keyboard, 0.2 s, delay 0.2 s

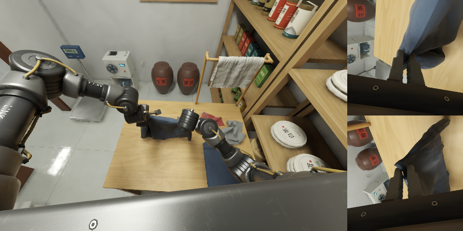R 66 602 396, 4 84 54, -6 55 -84, 9. L -152 603 425, 4 84 54, -6 54 -84, 8. Base. Head -6 54. Camera 1627, 0 81 58, 100 0 0

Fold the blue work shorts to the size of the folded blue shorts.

R> a2 f19 s16 k1 x4 L> a1 f19 s12 k1 x3
